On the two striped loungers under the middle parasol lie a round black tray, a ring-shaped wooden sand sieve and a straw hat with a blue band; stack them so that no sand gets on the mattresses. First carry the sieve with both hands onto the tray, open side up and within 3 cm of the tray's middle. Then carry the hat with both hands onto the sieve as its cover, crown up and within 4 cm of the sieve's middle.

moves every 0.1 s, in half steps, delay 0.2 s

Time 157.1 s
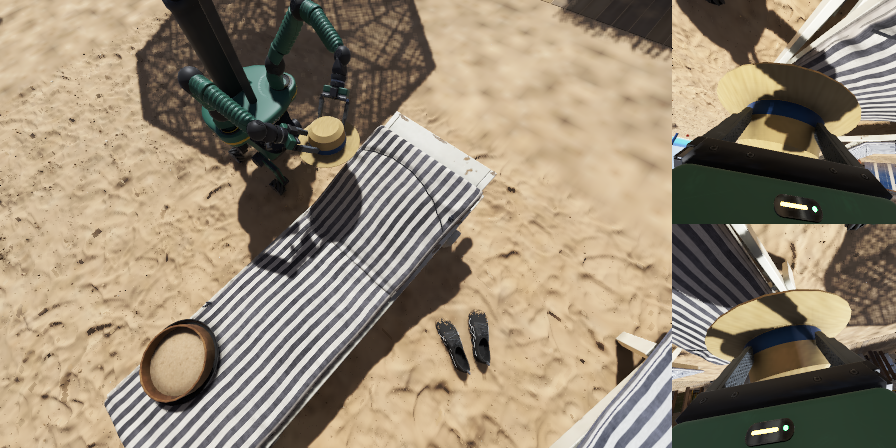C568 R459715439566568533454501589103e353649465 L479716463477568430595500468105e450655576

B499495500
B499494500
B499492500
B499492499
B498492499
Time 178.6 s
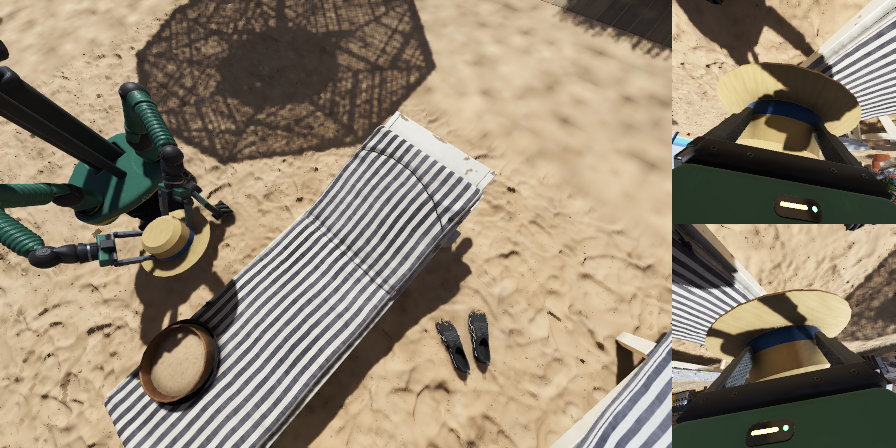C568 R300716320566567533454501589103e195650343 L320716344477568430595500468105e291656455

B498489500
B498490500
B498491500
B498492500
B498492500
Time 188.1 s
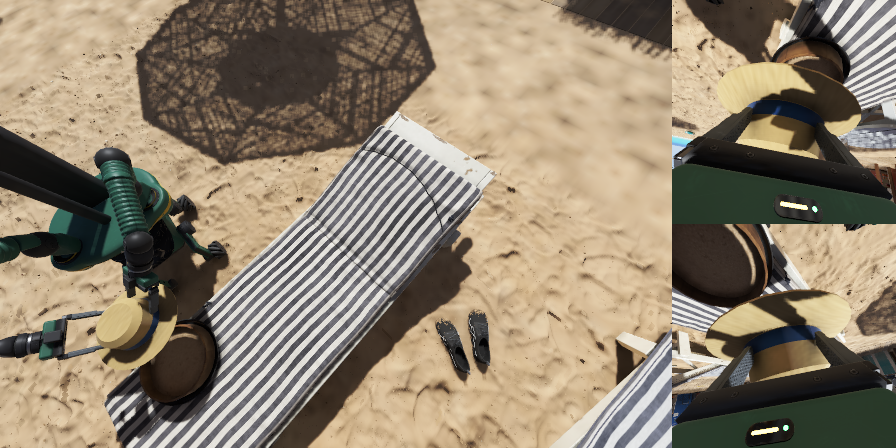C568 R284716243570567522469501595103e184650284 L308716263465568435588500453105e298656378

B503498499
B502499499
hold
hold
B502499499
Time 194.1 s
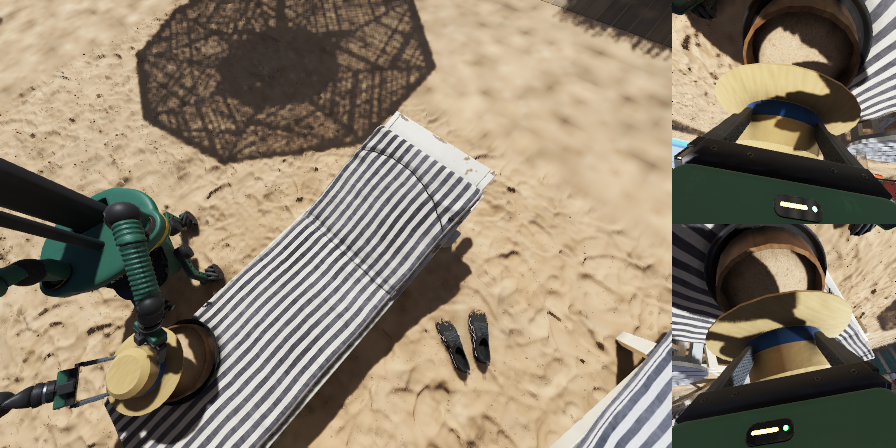C568 R282746204571568519478495598102e184663240 L307745222459570441583503445105e314669331

R514562517 L484562494
R514554517 L483554496500508503500
R513546519 L483546496
R513538519 L483538496
R510528519 L480528496
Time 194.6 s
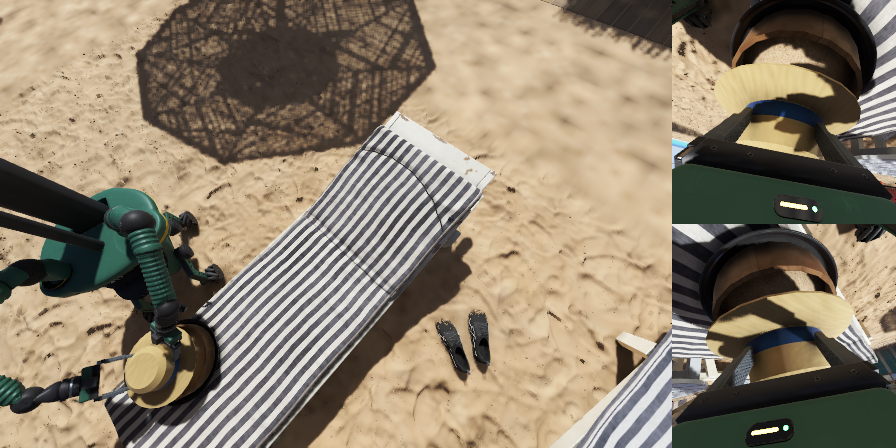C568 R283762204571568520479494598102e185672232 L308762221458571443584505445105e319677328

R510514519 L480516496
hold
hold
hold
R514506517 L485504496
R519514518 L488514495
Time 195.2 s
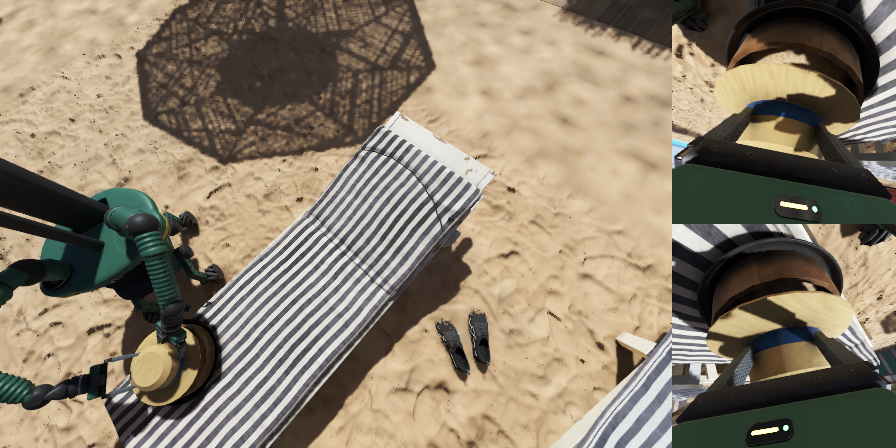C568 R283767204571568519479494598102e185674231 L308766221459571443584505445104e320679327

R519518515 L489520494
R517518517 L487520494
R513518519 L483518496
R512514517 L483514496
R512506517 L481508495
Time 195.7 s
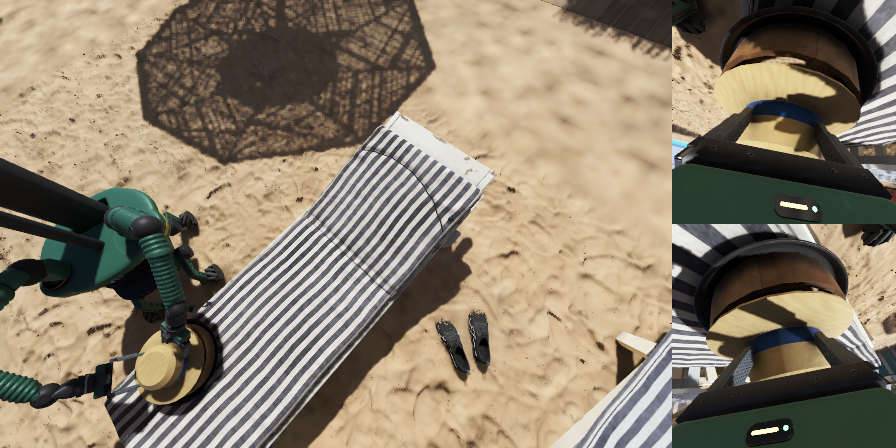C568 R284772204571568520479494598102e187678228 L310771221458571443584505445104e322683326

hold
hold
hold
R507496516503490500508 L483496499500508503505
R501496514 L487496503
R487492510 L500492518
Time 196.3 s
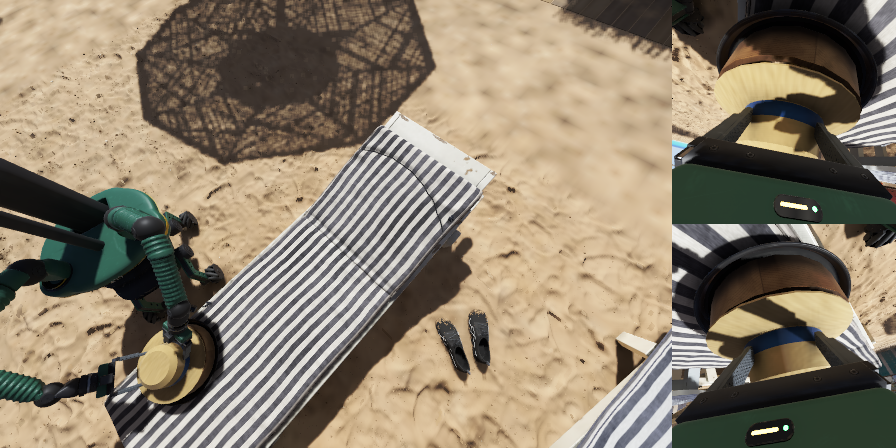C568 R284773204571568520478494597102e187679228 L310773221459571443584504445110e322684326

R469484506 L514486537
R444472505 L524474562499504502500
R427460513e452458520 L525464580
R423450522501500498500e448448532 L517454589
R423446530e449444540 L507448589
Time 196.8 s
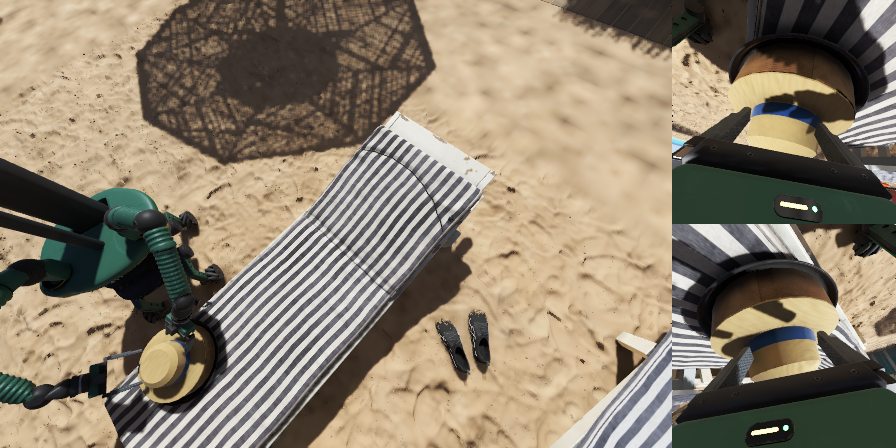C568 R274769206570567523475493597110e180673230 L313768233456570444582505443109e323680336

R425442537e452442549 L497444586
R427440541500498500500e457442558 L490442585
R432438545e465442564 L487440582
R435440547e473444571 L484440580
R440444544 L480444572
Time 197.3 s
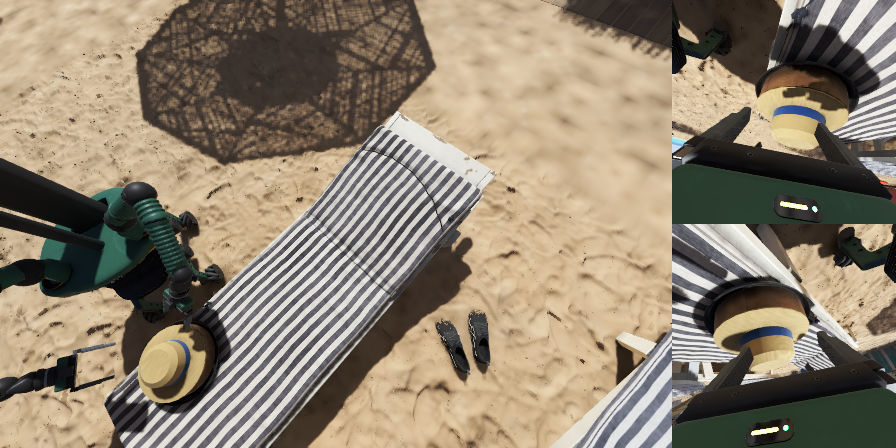C568 R255754215571567522475494597110e167658245 L313754255456570443582505443109e316667356

R449448540 L480450562
R457456537 L482458553
R466464532 L486466543
R480478518 L491478524
L494490508
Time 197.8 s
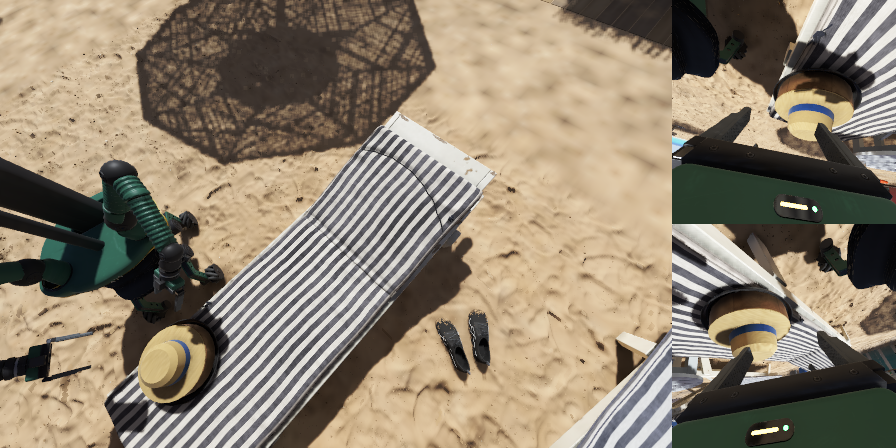C568 R242742225570567522475494597110e165647262 L309743271456570444582505443109e303657368

R499498502
hold
hold
hold
hold
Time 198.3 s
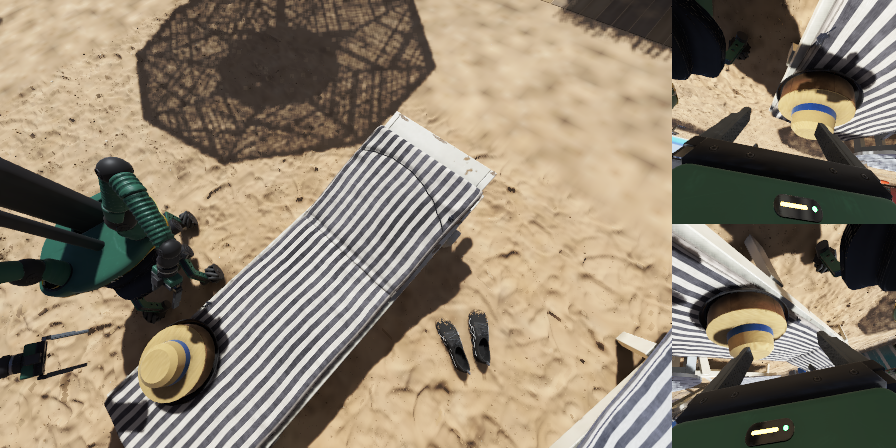C568 R241741226570567523475493597110e165646263 L308742272456570444582505442109e302656368

hold
hold
hold
hold
hold
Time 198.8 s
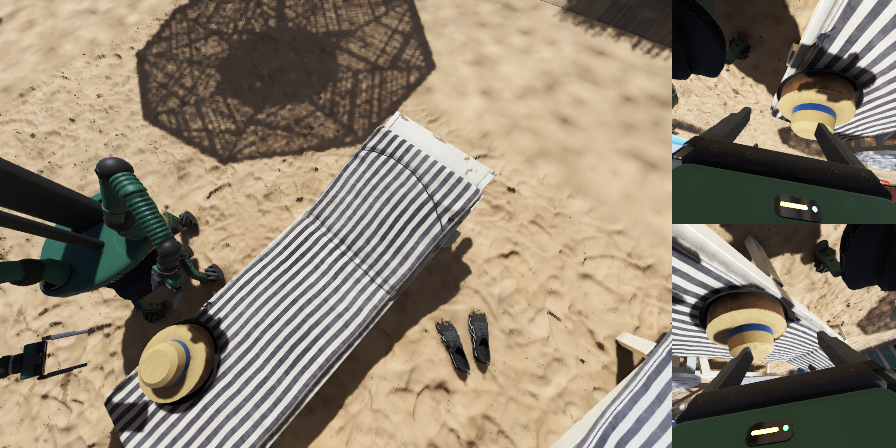C568 R241741226570567523475493597110e165646263 L308742272456570444581506442109e302656368

done
